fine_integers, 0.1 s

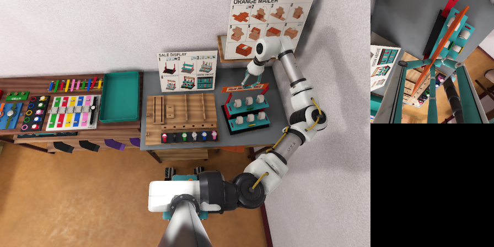R 601 -380 288, -4 0 -100, -99 -9 4, 0, tips 0 -7 200, 4 4 199, -5 4 199. Base. Camera 36 -11 1155, 36 0 -93, -2 -100 -1
60149,-37989,28782,23011,-20972,-471,17,0,-718,19968,422,426,19916,-455,432,19897,0,0,0

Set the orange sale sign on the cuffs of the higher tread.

61407,-42802,28111,23846,-19902,-386,975,0,846,19377,-1152,-682,19122,1104,-642,19147,3,-15,-1
